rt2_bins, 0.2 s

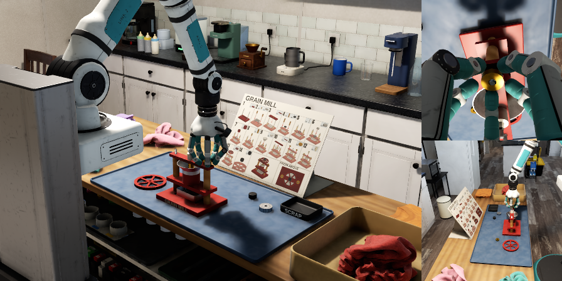R 509 -29 176, 0 0 -100, -36 93 0, 34, tips 0 -24 146, 23 -8 147, 15 20 147, -15 21 147, -24 -8 147. Base. Camera -710 -1021 804, 73 59 -34, 63 -78 0

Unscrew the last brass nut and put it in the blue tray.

0 128 129 128 128 128 48 201 128 128 128 128 128 128 128 128 128 128 128 128 128 128 128 128 128 128
